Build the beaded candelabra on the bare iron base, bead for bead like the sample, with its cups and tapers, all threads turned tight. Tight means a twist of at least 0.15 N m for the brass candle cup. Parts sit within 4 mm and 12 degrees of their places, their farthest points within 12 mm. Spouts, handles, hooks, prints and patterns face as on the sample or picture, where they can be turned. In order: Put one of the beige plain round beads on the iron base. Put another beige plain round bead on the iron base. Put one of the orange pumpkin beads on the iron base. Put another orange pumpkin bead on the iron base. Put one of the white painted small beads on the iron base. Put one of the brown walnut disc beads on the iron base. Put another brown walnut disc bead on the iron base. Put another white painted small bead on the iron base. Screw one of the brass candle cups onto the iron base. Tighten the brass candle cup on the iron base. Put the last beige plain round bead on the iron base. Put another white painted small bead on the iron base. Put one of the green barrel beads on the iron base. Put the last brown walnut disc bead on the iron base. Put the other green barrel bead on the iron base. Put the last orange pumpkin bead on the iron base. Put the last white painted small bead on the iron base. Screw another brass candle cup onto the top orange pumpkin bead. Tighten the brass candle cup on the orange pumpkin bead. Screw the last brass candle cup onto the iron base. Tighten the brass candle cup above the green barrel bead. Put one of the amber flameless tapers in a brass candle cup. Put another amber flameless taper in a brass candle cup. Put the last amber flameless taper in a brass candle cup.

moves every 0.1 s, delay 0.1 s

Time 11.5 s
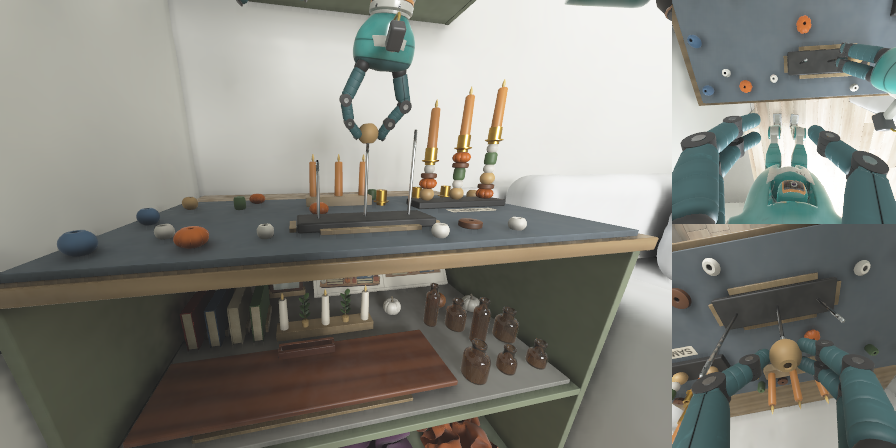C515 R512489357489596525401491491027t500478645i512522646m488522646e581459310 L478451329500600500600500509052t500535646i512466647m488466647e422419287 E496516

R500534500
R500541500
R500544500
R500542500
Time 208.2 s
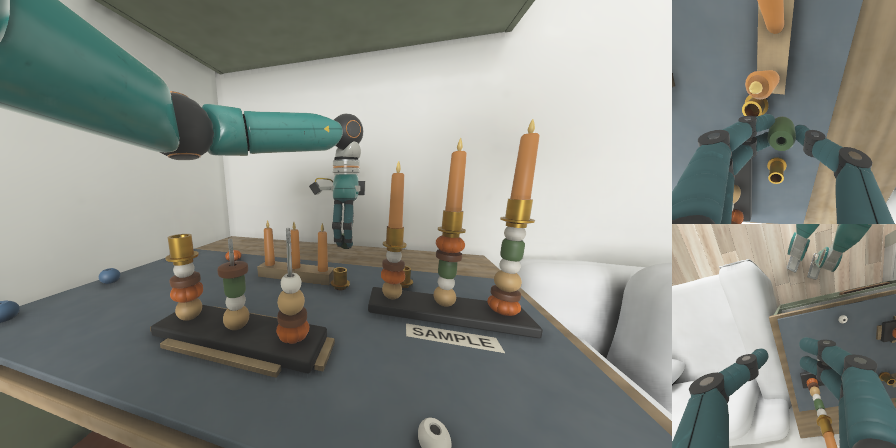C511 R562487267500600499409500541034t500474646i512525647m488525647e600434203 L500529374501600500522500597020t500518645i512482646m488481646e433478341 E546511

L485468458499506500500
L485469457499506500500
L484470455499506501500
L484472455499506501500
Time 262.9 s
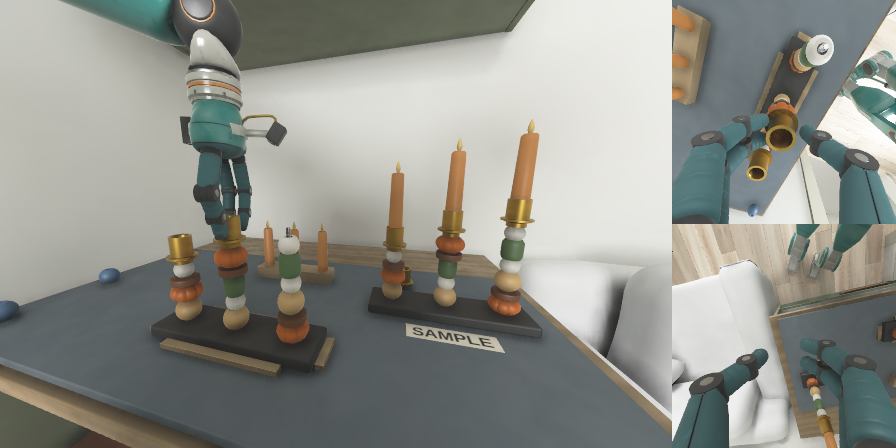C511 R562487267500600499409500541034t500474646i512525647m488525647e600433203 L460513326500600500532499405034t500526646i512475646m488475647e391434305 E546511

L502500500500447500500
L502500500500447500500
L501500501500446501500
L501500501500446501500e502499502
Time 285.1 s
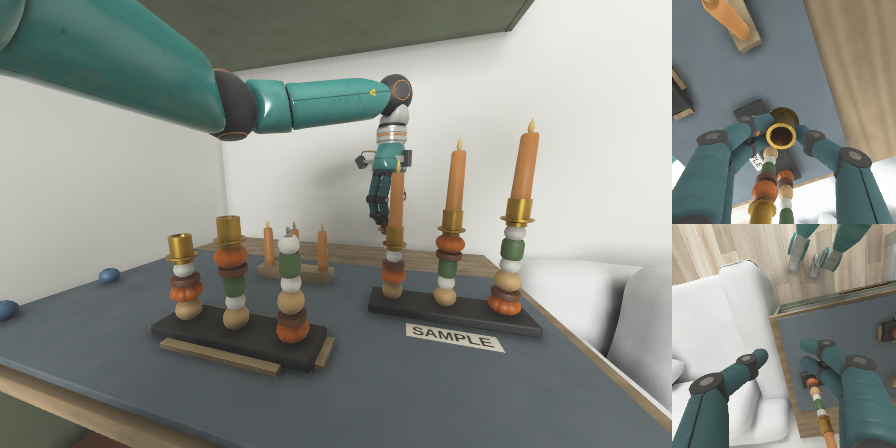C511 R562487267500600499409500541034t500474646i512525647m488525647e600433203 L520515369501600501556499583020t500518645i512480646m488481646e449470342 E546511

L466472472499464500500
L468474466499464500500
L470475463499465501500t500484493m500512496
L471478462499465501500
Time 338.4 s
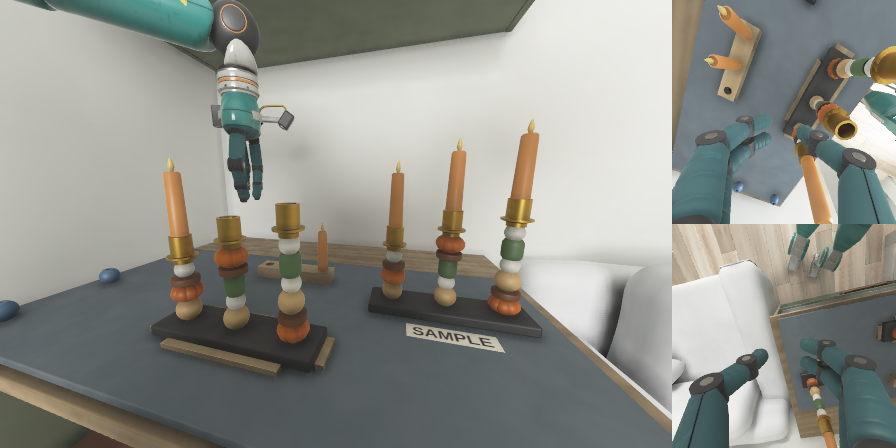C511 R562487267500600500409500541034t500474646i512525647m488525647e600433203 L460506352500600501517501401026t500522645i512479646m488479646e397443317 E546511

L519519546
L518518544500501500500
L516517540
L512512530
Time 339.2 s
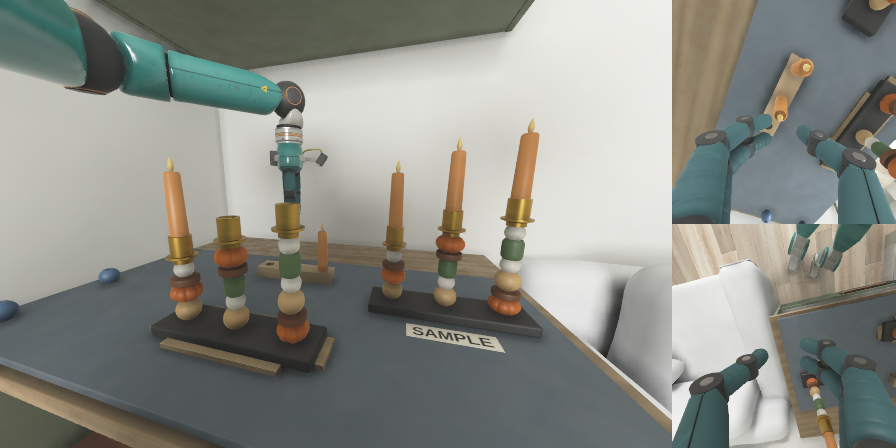C511 R562487267500600500409500541034t500474646i512525647m488525647e600433203 L470517379500600499517499401026t500522645i512479646m488479646e412459333 E546511

L501506500501500499500
L502514501e500500501
L501526501e501503501
L501533500
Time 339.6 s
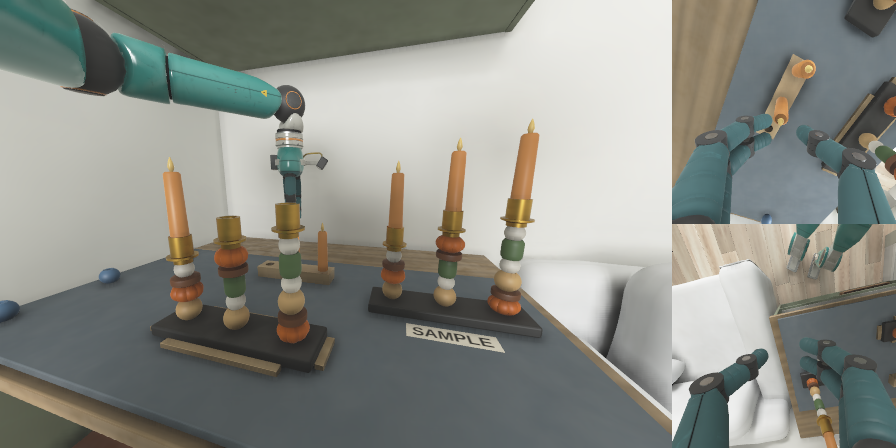C511 R562487267500600500409500541034t500474646i512525647m488525647e600433203 L471521379501600500517500401026t500522645i512479646m488479646e412459333 E546511

L500534499
L500527500501499500500
L500520500
L500513500500500500500
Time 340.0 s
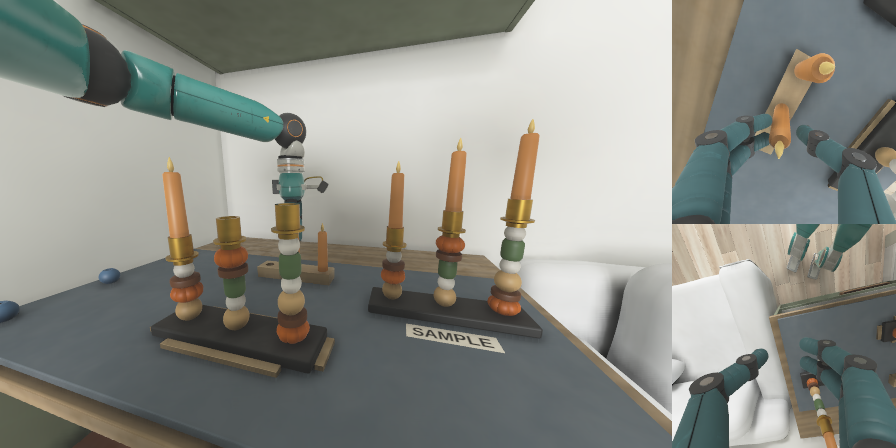C511 R562487267500600499409500541034t500474646i512525647m488525647e600433203 L471534379500600501517501402026t500522645i512479646m488479646e413463334 E546511

L500506500
hold
hold
Lt500497500i500503500m500503500
Li500504500m500504500
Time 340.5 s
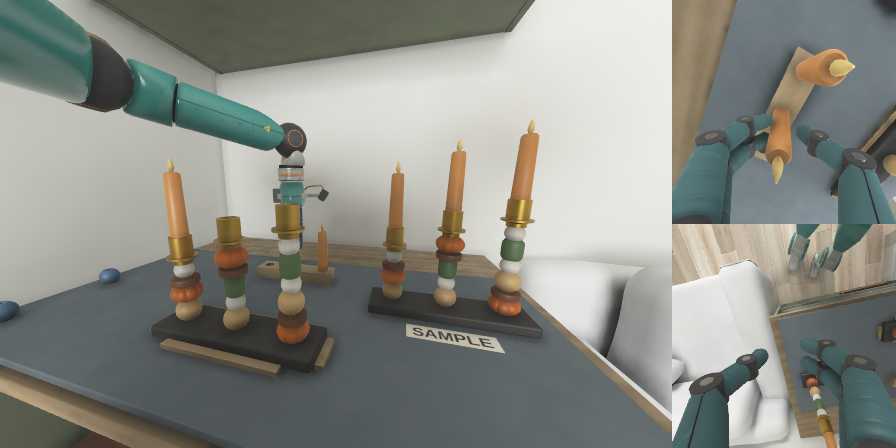C511 R562487267500600500409500541034t500474646i512525647m488525647e600433203 L471537379500600501517501401025t500522645i512480646m488479646e413464334 E546511

Lt500496500i500504500m500504500
Lt500497500i500504500m500504500
Lt500497500i500504500m500504500
Lt500497500m500504500
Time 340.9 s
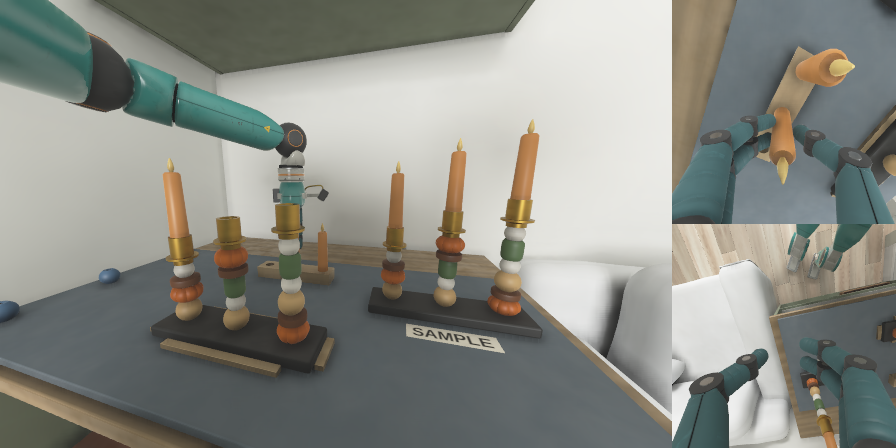C511 R562487267500600500409500541034t500474646i512525647m488525647e600433203 L471537379500600501517501401017t500518645i512484646m488484646e413464334 E546511

Li500502499m500502499
Lt500488495i500509496m500509496
Lt500480490i500516493m500515493
Lt500477488i500518492m500517493
Li500518492
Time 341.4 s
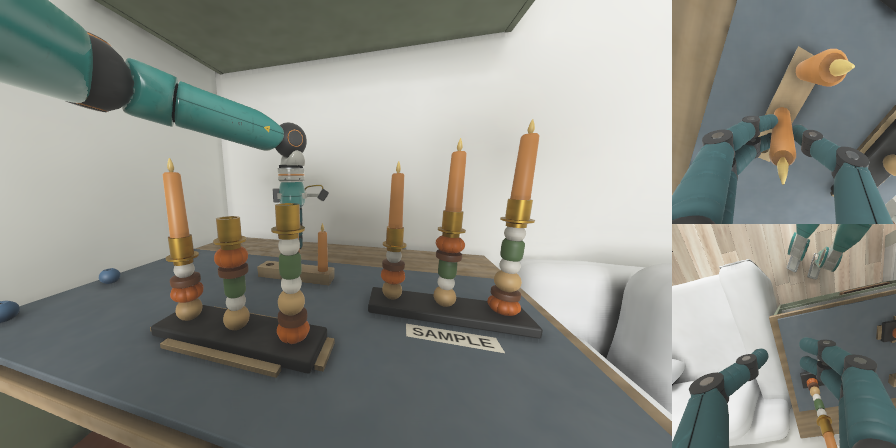C511 R562487267500600499409500541034t500474646i512525647m488525647e600433203 L471537379500600501517501401012t500515644i512486646m488486645e413464334 E546511

Lt500479490
Li500519492
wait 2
L500494500
L500485500
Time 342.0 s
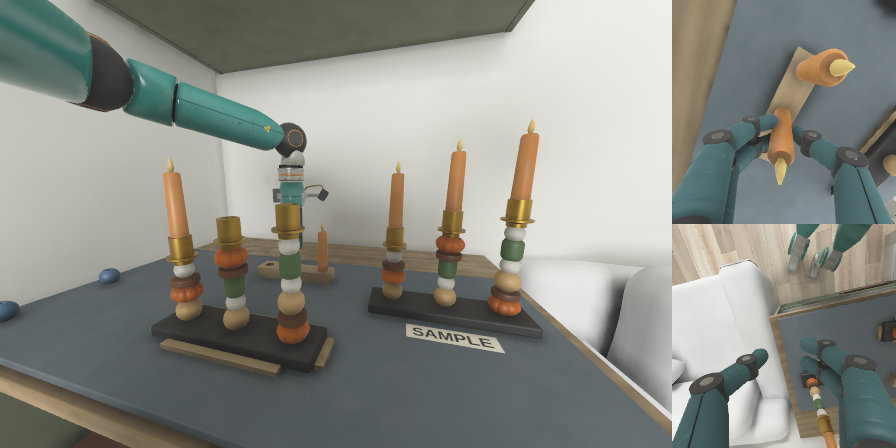C511 R562487267500600500409500541034t500474646i512525647m488525647e600433203 L471536379500600501517501401011t500515644i512486646m488487645e413463334 E546511

L500474500
L500466498
L498466491
L496469482500501500500
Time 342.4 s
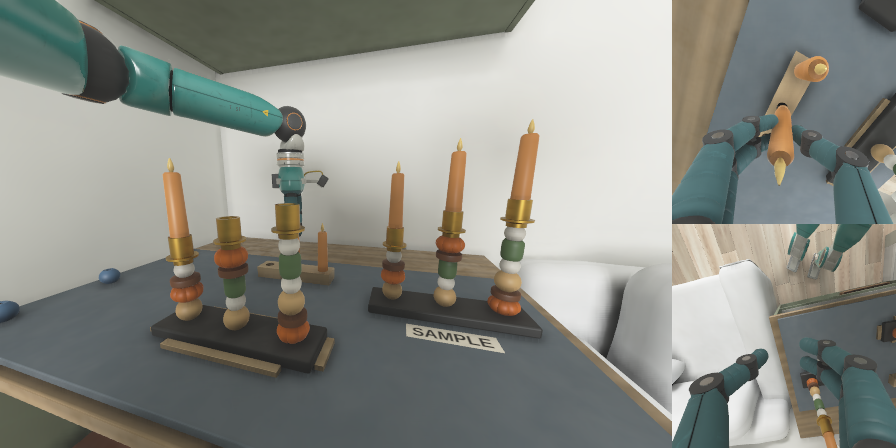C511 R562487267500600500409500541034t500474646i512525647m488525647e600433203 L471525379501600501517501401011t500515644i512486646m488487645e411459332 E546511

L493467473
L492463466500502500500
L491464461
L490466459499502500500
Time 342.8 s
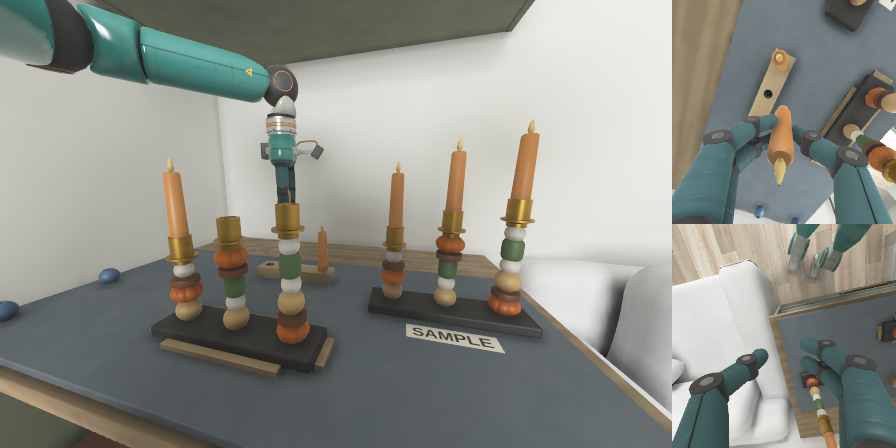C511 R562487267500600499409500541034t500474646i512525647m488525647e600433203 L468510366501600502515502401011t500515644i512486646m488487645e403450325 E546511

L490468458
L490470457499501500500
L489472455499502500500
L489474454e482489476
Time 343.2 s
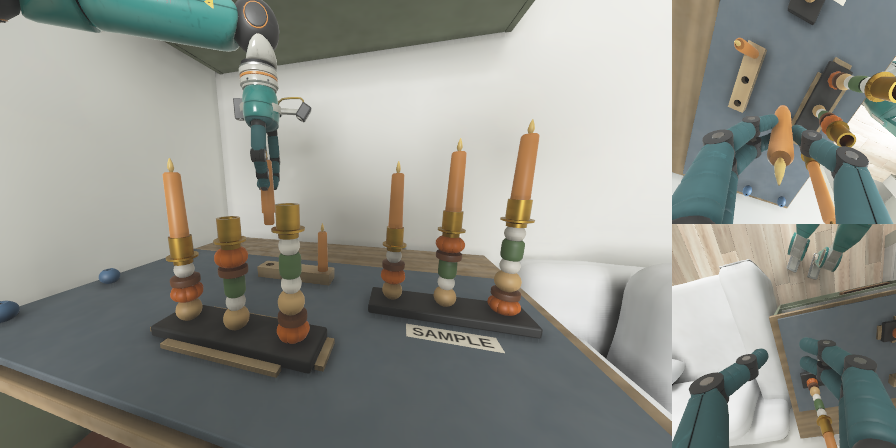C511 R562487267500600499409500541034t500474646i512525647m488525647e600433203 L464496348501600501513501401011t500515644i512486646m488487645e395441314 E546511

L490479456499501500500
L490484459499501500500
L493489469
L496495481499501500500
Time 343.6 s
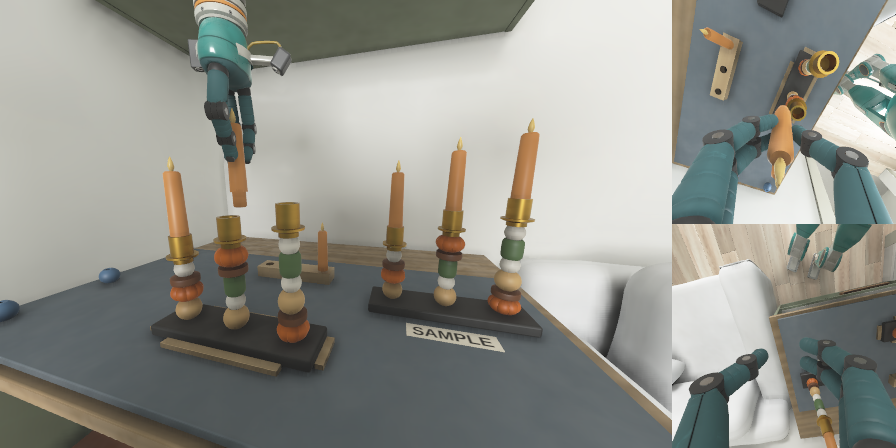C511 R562486267500600500409500541034t500474646i512525647m488525647e600433203 L460488329501600501511501401011t500515644i512486646m488487645e389438305 E546511

L498498492
hold
hold
hold
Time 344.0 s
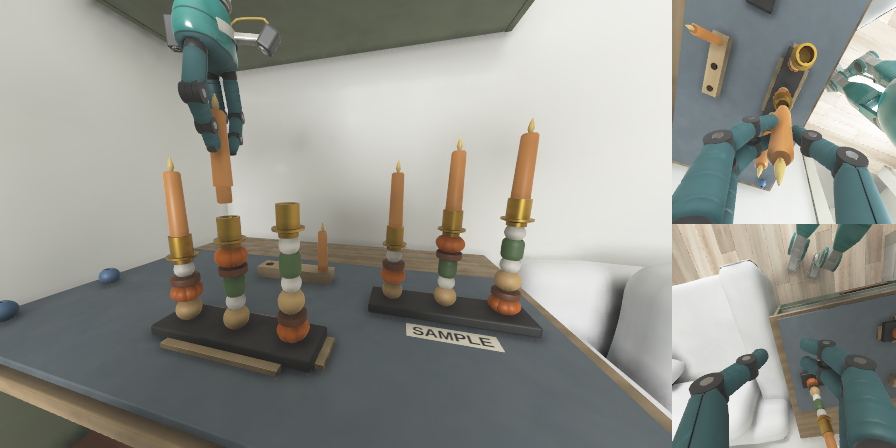C511 R562487267500600499409500541034t500474646i512525647m488525647e600433203 L459487326501600501510501401011t500515644i512486646m488487645e388438303 E546511

hold
L500502500
L501503500
L501504501
L501505501
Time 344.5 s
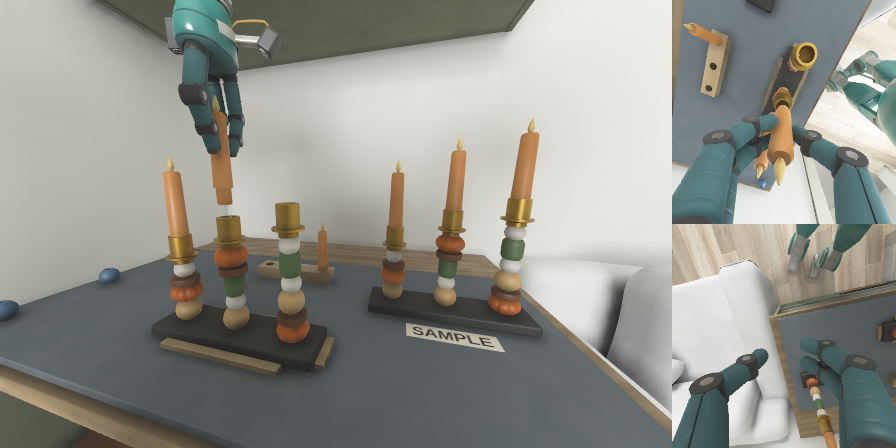C511 R562487267500600500409500541034t500474646i512525647m488525647e600433203 L460488326501600501510500401011t500515644i512486646m488487645e388438304 E546511

L501506500
L500505500
L500505501499500500500
L500506501
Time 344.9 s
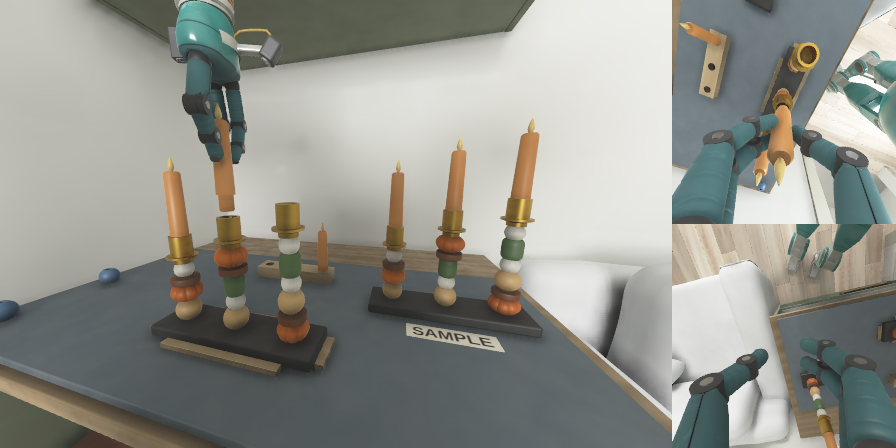C511 R562487267500600500409500541034t500474646i512525647m488525647e600433203 L460490326501600500510500401011t500515644i512486646m488487645e388438304 E546511

L500506500
L500505500
L500505500
L500506500
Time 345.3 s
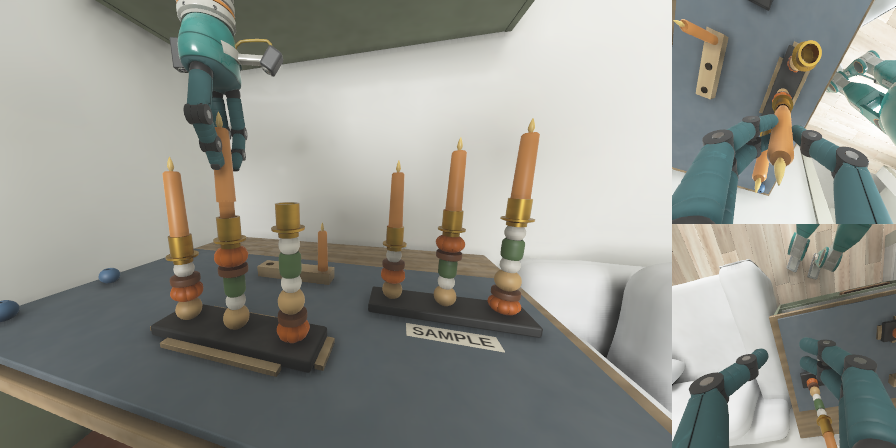C511 R562487267500600500409500541034t500474646i512525647m488525647e600433203 L460492326501600500510500401011t500515644i512486646m488487645e388437304 E546511

L500507500
L500507500
L500507500
L500508500
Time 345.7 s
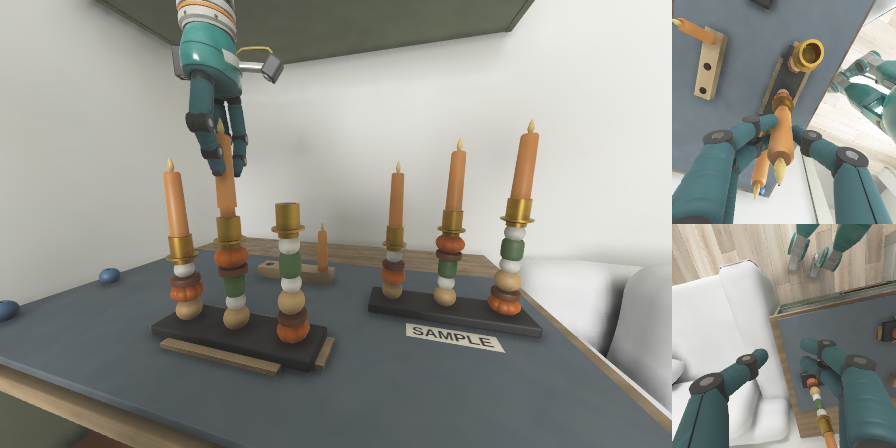C511 R562487267500600500409500541034t500474646i512525647m488525647e600433203 L460494326501600500510500401011t500514644i512486646m488487645e388437304 E546511

L500508500
L500508500
L499508500
L499508500
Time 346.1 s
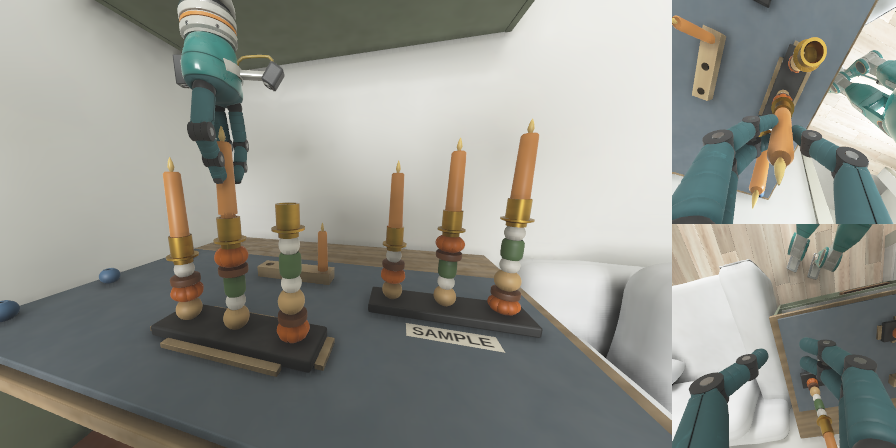C511 R562487267500600500409500541034t500474646i512525647m488525647e600433203 L460497326501600500510500401011t500514644i512486646m488487645e388437303 E546511

L500508500
L500500500
hold
hold
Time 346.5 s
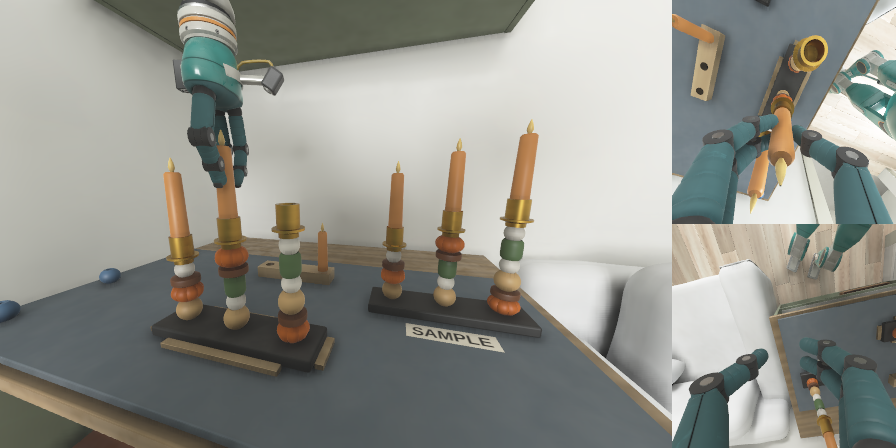C511 R562487267500600499409500541034t500474646i512525647m488525647e600433203 L460497326501600500510500401011t500515644i512486646m488487645e388437303 E546511

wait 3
Lt500484493i500514495m500512496
Lt500494498i500505499m500504499
Lt500501500i500499500m500499500
Lt500502500i500498500m500498500
Lt500503500i500497500m500497500
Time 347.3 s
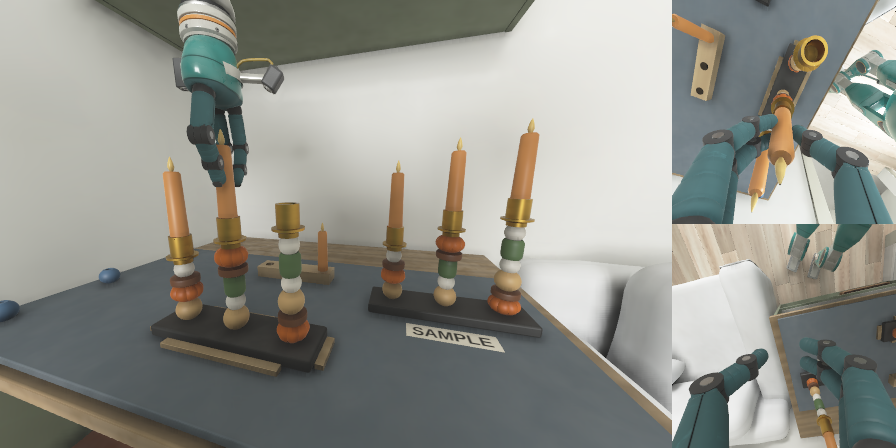C511 R562486267500600500409500541034t500474646i512525647m488525647e600433203 L460497326501600500510500401014t500516644i512484646m488486646e388437303 E546511

Lm500497500
Lt500502500i500498500
Lt500500499
Lt500501500i500498500m500497500
Lt500502501i500498500
Lt500503501i500498500m500497500
Lt500503501m500498501
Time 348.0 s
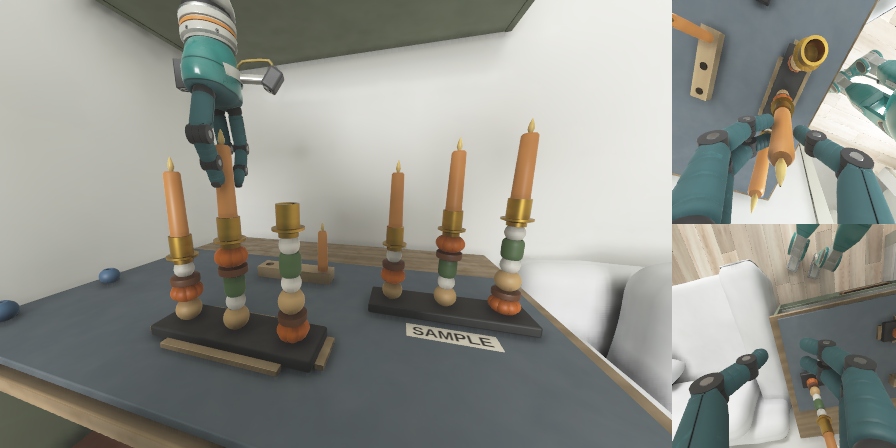C511 R562486267500600500409500541034t500474646i512525647m488525647e600433203 L460497326501600500510500401023t500520645i512480646m488480646e388437303 E546511

hold
L501500500
L507498500i500499500
L514495501
L524489502
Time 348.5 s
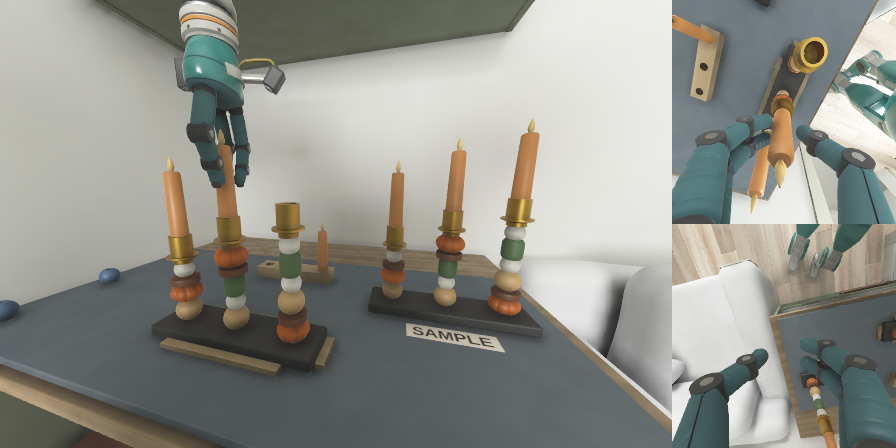C511 R562486267500600500409500541034t500474646i512525647m488525647e600433203 L462497326501600500510500401026t500522645i512479646m488479647e390438307 E546511

L532486504
L531491512500502500500
L524499520501504500500
L518511531501507500500
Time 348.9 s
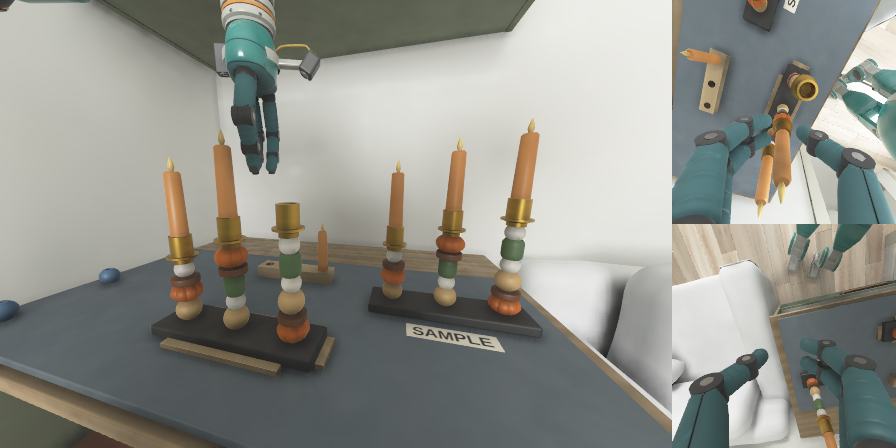C511 R562487267500600499409500541034t500474646i512525647m488525647e600433203 L474492330501600499508499400026t500522645i512479646m488479647e401445322 E546511

L515521541500509500500
L514527546500510500500
L513528548501510500500
L513527548501510500500
